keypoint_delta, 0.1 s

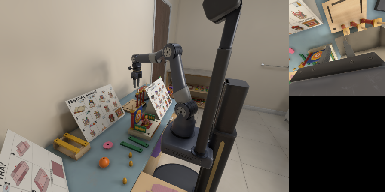R -58 370 1096, -1 100 0, 44 1 90, 42. Base. Camera 632, 1 39 92, 100 -3 0

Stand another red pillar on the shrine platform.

R506522535501501503502499502 B500500500
